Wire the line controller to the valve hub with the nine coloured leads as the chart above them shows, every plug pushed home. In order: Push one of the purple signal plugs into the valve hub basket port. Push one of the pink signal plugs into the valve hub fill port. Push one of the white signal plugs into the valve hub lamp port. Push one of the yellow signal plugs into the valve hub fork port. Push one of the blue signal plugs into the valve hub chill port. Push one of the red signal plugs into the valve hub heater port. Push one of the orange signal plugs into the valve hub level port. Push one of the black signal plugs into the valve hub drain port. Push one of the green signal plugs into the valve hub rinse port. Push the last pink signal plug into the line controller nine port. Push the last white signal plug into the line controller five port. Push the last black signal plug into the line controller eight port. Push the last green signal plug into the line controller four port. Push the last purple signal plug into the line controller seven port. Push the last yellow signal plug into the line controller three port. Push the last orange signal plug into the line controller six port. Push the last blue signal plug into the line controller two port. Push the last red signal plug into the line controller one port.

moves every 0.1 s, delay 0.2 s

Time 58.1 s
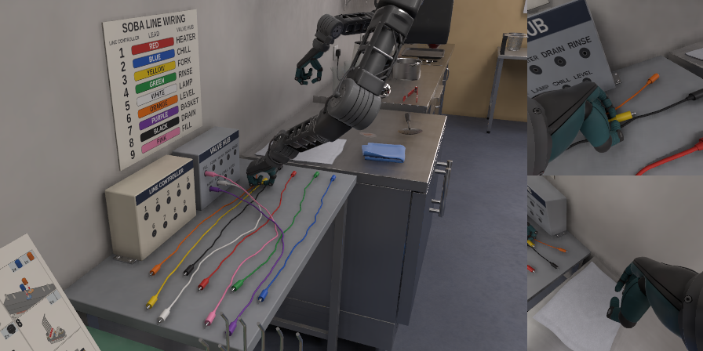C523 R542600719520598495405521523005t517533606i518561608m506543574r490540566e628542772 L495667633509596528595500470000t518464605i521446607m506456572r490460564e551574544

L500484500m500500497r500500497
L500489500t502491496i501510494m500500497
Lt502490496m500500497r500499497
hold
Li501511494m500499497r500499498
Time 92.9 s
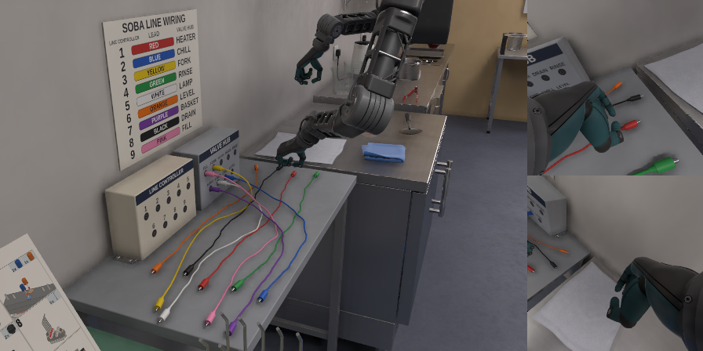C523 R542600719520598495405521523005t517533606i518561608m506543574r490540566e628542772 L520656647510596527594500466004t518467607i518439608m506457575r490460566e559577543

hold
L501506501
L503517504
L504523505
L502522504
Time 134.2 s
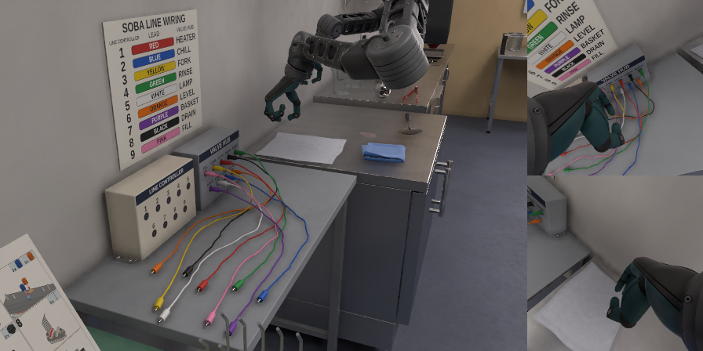C523 R542600719520598495405521523005t517533606i518561608m506543574r490540566e628541772 L512600593520598495595479477008t517470607i518436608m506456574r490460566e564540506

hold
B501503499
B502507498
B502513497
B503518496
B504524495
B505530494
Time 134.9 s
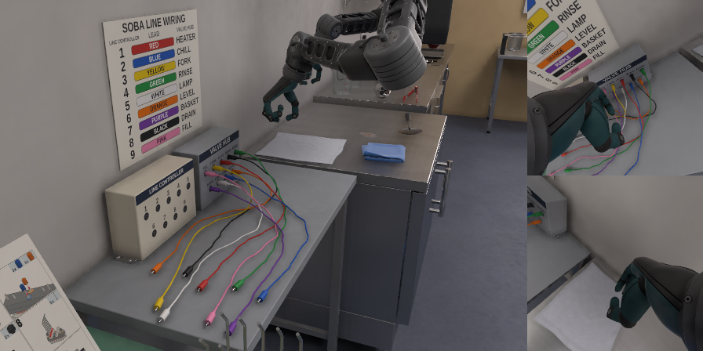C523 R541600718520598495405521523005t517533606i518561608m506543574r490540566e628541770 L510600591520598495595479477008t517470607i518436608m506456574r490460566e562540504

B505535492
B506540491
B506544490
B507549489
L500500499 B507553488
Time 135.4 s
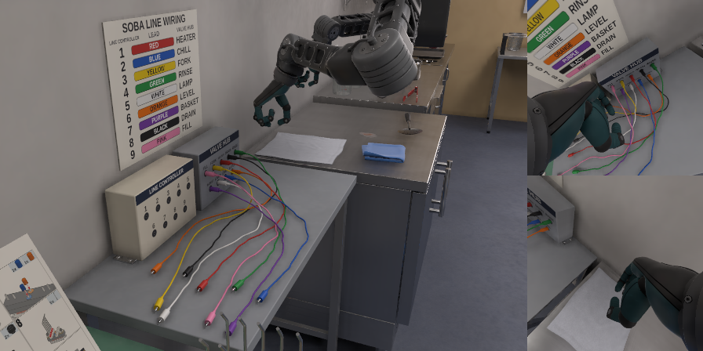C523 R537600705520598495406521525005t517533606i518561608m506543574r490540566e625541755 L503600579520598495594479474008t517470607i518436608m506456574r490460566e553540491

B507558487
B507562486
B507565486
B507568485
B506571484
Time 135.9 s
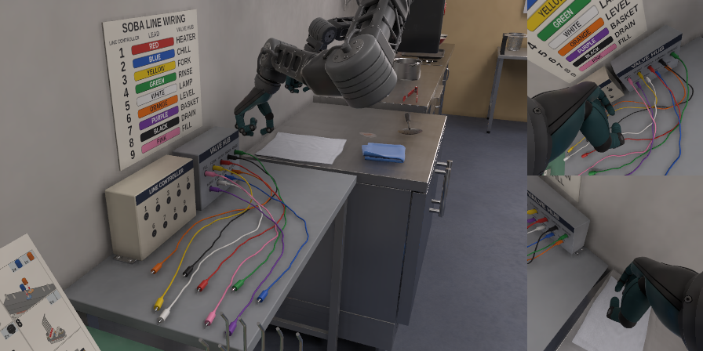C523 R530600682520598494407521529005t517533606i518561608m506543574r490540566e620541728 L491600558520598494593479470008t517470607i518436608m506456574r490460566e537540468

B505574483
B505576484
B504578483
B503579483
B502580482
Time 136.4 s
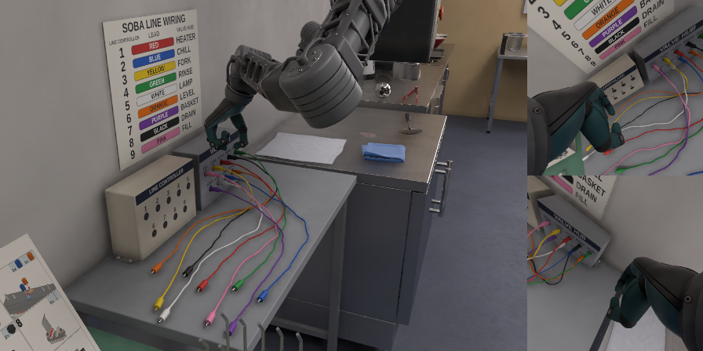C523 R521600651520598493408521534005t517533606i518561608m506543574r490540566e613541693 L475600530520598493591479465008t517470607i518436608m506456574r490460566e516540437

B501580483
B500580482
B500580482
B499579482
B497577483
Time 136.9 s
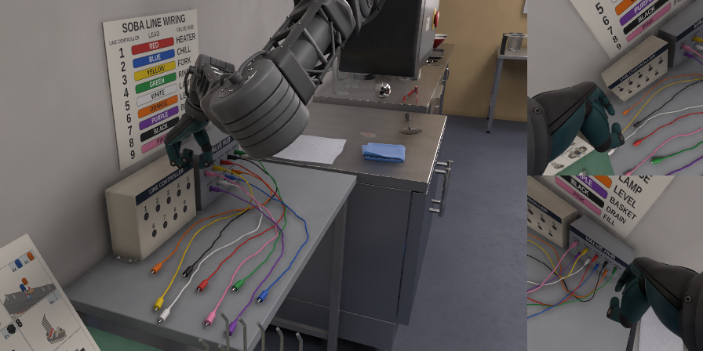C523 R511600617519598491411521540005t517533606i518561608m506543574r490540566e605541653 L457600499519598492589479460008t517470607i518436608m506456574r490460566e492540404

B496576484
B495574484
B495571484
B495568485
B494565486
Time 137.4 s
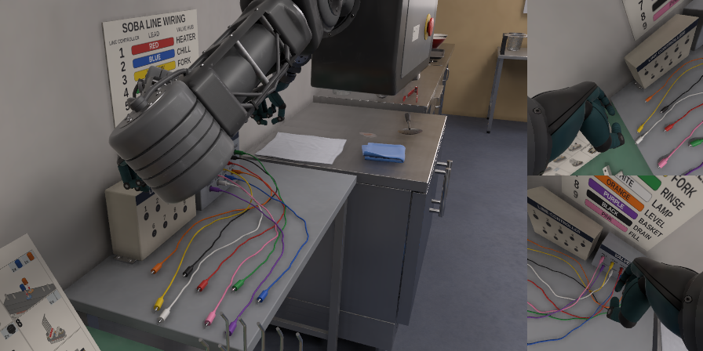C523 R501600584518598490413521545005t517533606i518561608m506543574r490540566e598541614 L440600469519598490587479454008t517470607i518436608m506456574r490460566e470540372

B493562486
B493558487
B494553488
B494549489
B494544490
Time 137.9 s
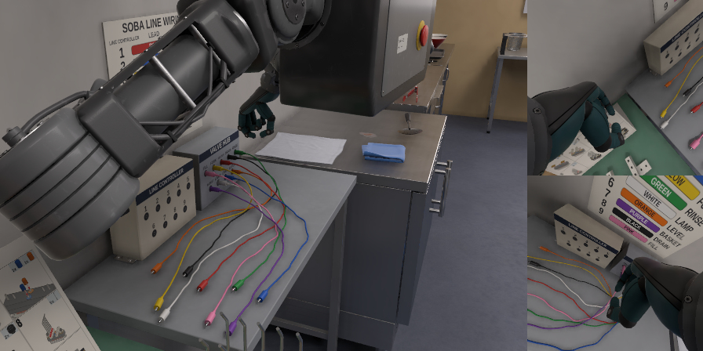C523 R493600556518598489416521550005t517533606i518561608m506543574r490540566e591541581 L427600444518598489584479450008t517470607i518436608m506456574r490460566e452540346

B494539491
B494534492
B495529493
B496524495
B497518496
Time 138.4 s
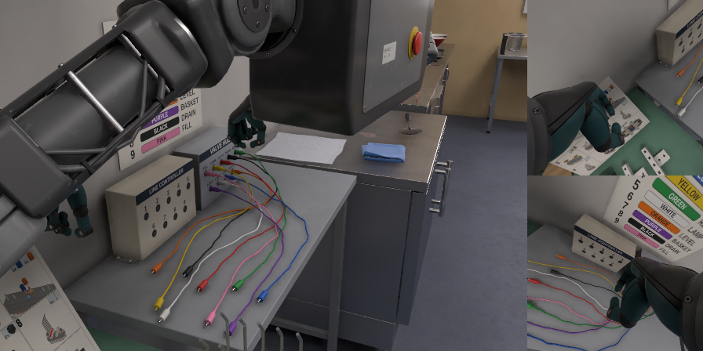C523 R488600537517598489417521553005t517533606i518561608m506543574r490540566e587541559 L418600428518598489582479447008t517470607i518436608m506456574r490460566e439540329

B498513497
B499507498
hold
hold
hold
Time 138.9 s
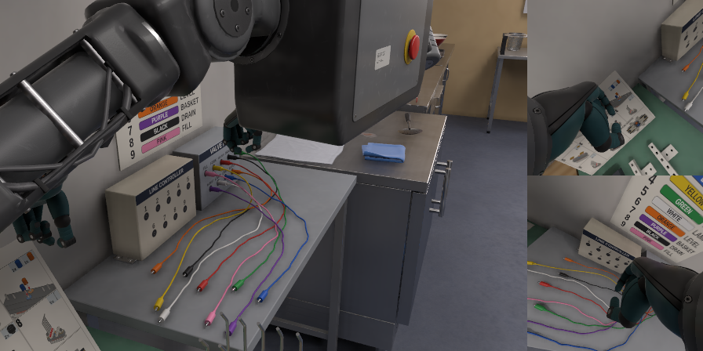C523 R486600530517598489418521554005t517533606i518561608m506543574r490540566e585541550 L414600421517598489582479446008t517470607i518436608m506456574r490460566e434540322

hold
hold
hold
R496508485499498502500
R493517469498497504500
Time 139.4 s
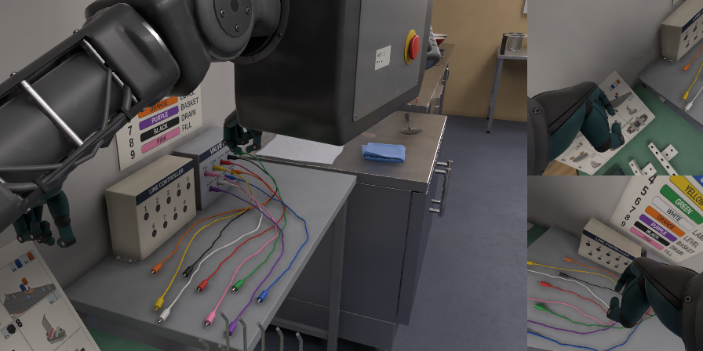C523 R486600530517598489418521554005t517533606i518561608m506543574r490540566e585541550 L414600421518598489582479446008t517470607i518436608m506456574r490460566e434540322

R489528452497495505500
R487533444496494506500
R486537439496494507500
R486538439495494508500
R486541440495494508500
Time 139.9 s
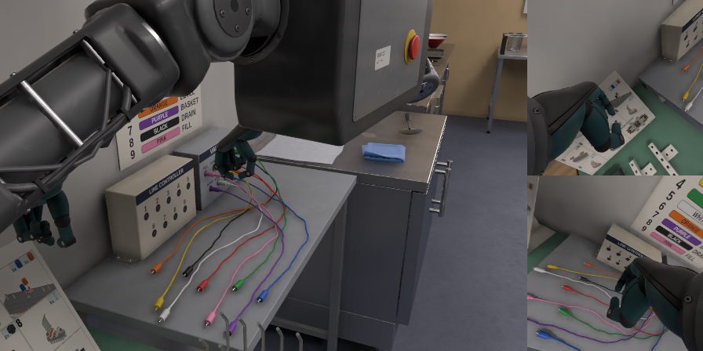C523 R481611510511598485413517547005t517533606i518561608m506543574r490540566e583556541 L414600421517598489582479446008t517470607i518436608m506456574r490460566e434540322

R487542442496493508500
R488545444496493507500
R488548448496494507500
R490549456495494508500e492517473
R493548465495494508500e492512480
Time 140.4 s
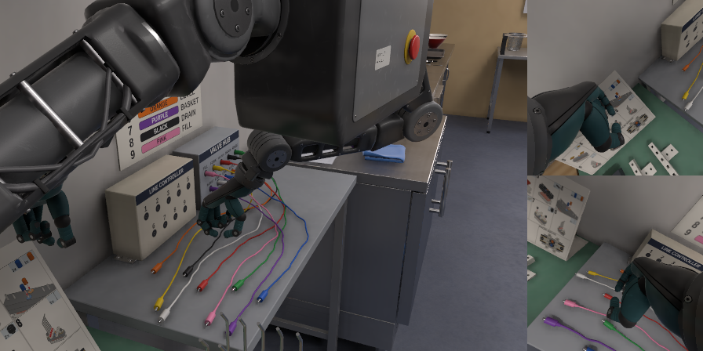C523 R474633481501598479407509535005t517533606i518561608m506543574r490540566e580573522 L414600421517598489582479446008t517470607i518436608m506456574r490460566e434540322

R496542479496494506500
R497534489497496505500
R499520497498498503500
hold
R500501501
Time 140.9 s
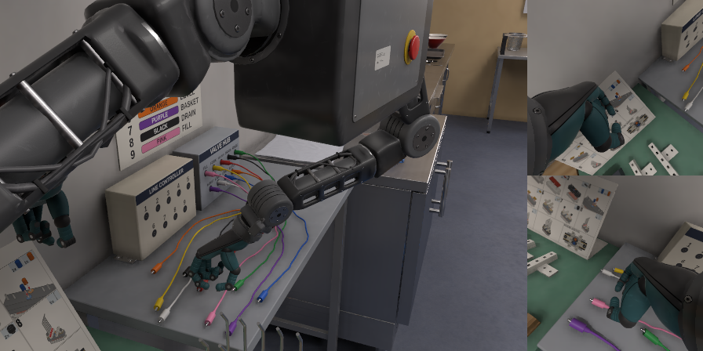C523 R470654467493596472403500526005t517533606i518561608m506543574r490540566e576580512 L414600421517598489582479446008t517470607i518436608m506456574r490460566e434540322

hold
hold
R501513497
R502524494500501500500
R502528494
R500522497500501500500
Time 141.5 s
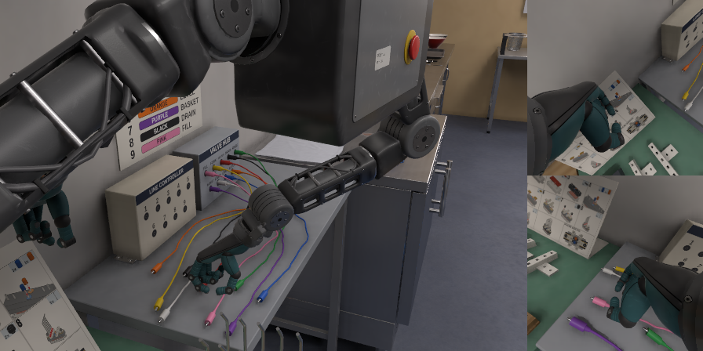C523 R470656467493596472403500526005t517533606i518561608m506543574r490540566e575580511 L414600421518598489582479446008t517470607i518436608m506456574r490460566e434540322

R499515500
R500509500t500505500i500495500
R500505500
R500504501
Rt500497500i500499500
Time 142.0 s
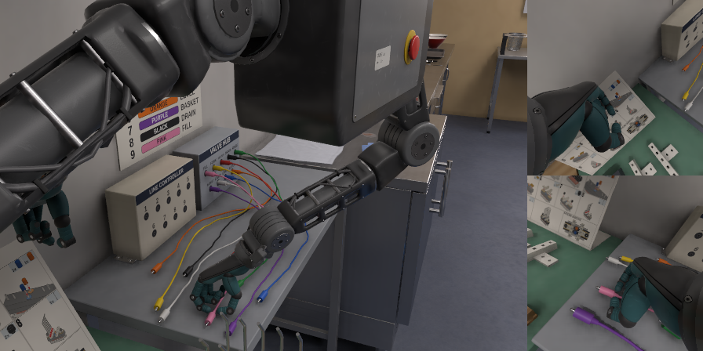C523 R471666465492596472404500527003t517534606i518561608m506543574r490540566e574582505 L414600421518598489582479446008t517470607i518436608m506456574r490460566e434540322

Rt501502497i501496497m500500499r500500499
R500499500t501507495i502492495m500500497r500500497
R500498500t501511494i502489494m500500497
R500495500t501506497i501494497m500500497r500500497
R500492500t501506498i501494498m500500497r500500497
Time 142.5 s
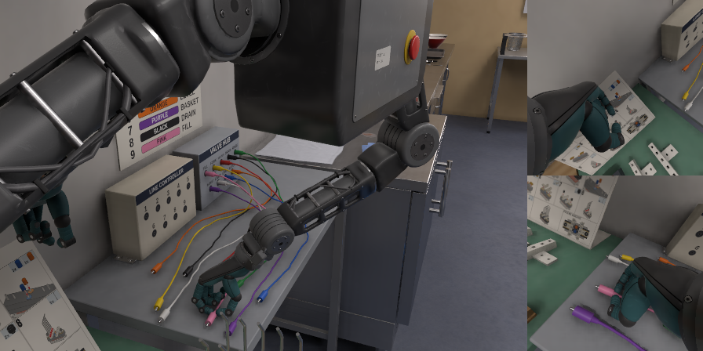C523 R471667465492596472404500527000t518537605i519555606m506543573r490540565e574582505 L414600421518598489582479446008t517470607i518436608m506456574r490460566e434540322

R500487500t501507497i501493497m500500497
R500485500m500500497r500500497
R500489500t501508496i502492496m500500497e502497505
Rt501509496m500500497r500501497e500499504
Rm500500497r500501497
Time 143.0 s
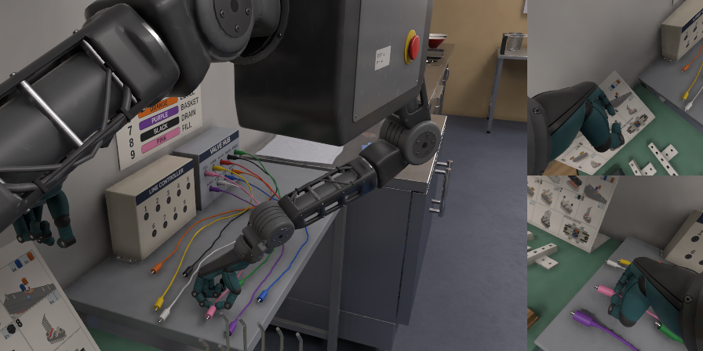C523 R471662465492596472404500527000t518538605i519554607m506543568r490541560e575582506 L414600421518598489582479446008t517470607i518436608m506456574r490460566e434540322

Rt501510495i500491495m500501498
Rm500501498r500501498
R500499501500501500500t502510495i500490495m500501499
R500493508500504500500m500501499r500501499
R501488517499509499500t502511494i501490494r500501500
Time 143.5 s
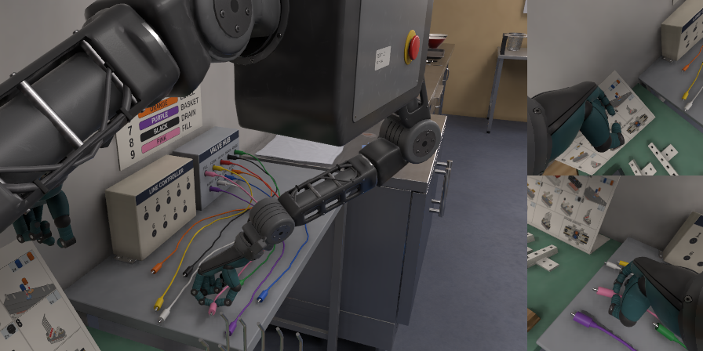C523 R471661465492596472404500527000t517538606i521554607m506544564r490542556e575581507 L414600421518598489582479446008t517470607i518436608m506456574r490460566e434540322

R501487531499517498500t502512494i502490494
R500489540499523497500i502489494
R500492545499526496500t502512493e510497490
R500494547498527496500t503513493i501489493
R500496548498527496500
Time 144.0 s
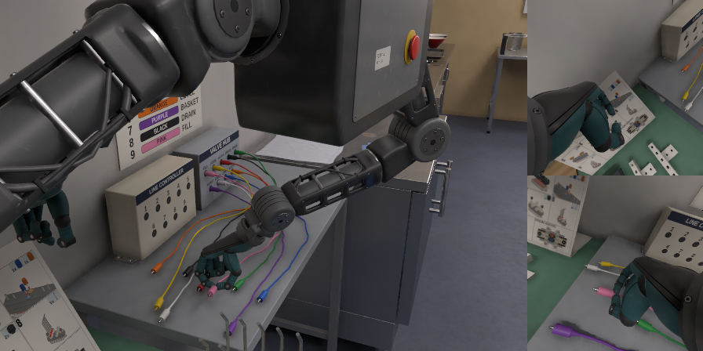C523 R471656476489595472412503547000t516538606i520553607m506545563r490543556e580580505 L414600421518598489582479446008t517470607i518436608m506456574r490460566e434540322

R500497547499526496500
R499497547499526496500
R498498547499527496500
R498499547499527496500e487508490
R498499546499526496500
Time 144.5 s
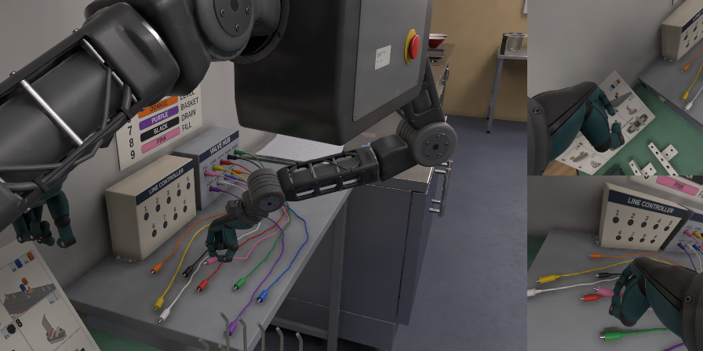C523 R471654498483596475439510578000t516538606i520553608m506545563r490543556e581580499 L414600421518598489582479446008t517470607i518436608m506456574r490460566e434540322

R498499547499526496500
R497500546499527496500
R496501546499527496500
R495500547499526496500e467509500
R494501547499526496500e466507512
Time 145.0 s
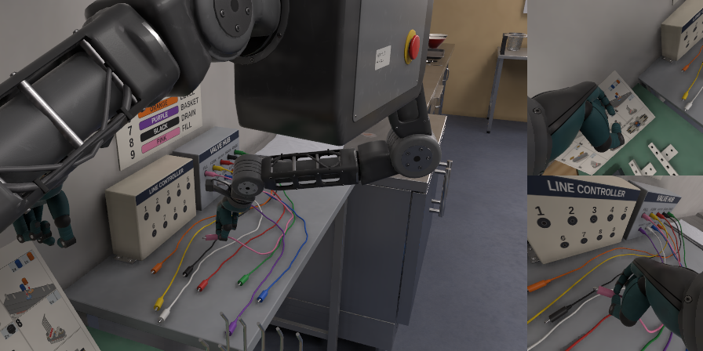C523 R470654524479596482486515598000t516538606i520553607m506545563r490543556e572585494 L414600421518598489582479446008t517470607i518436608m506456574r490460566e434540322

R493501546499526496500e465504520
R492502542499524496500e464502521
R491502537499522497500e466499523
R489503529499517498500e469499519
R488502522499512498500e472498513
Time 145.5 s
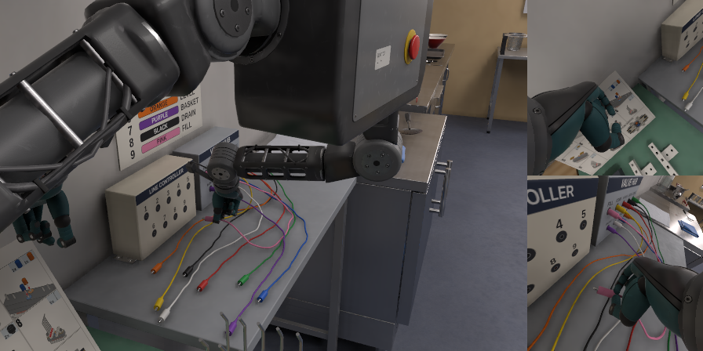C523 R467654547479597489532517593000t516538606i520553607m506545563r490543556e555588500 L414600421517598489582479446008t517470607i518436608m506456574r490460566e434540322

R487502513499506499500e478498509
R488501507500502499500e485497510
R493500504
hold
hold
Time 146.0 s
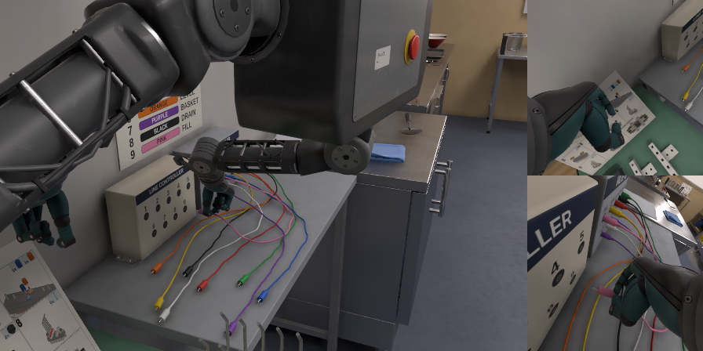C523 R461655557480598492549518585000t516538606i520553607m506545563r490543556e543587507 L414600421517598489582479446008t517470607i518436608m506456574r490460566e434540322

hold
R495501502
R490501504
R486501506e487497507
R487501506e488496510
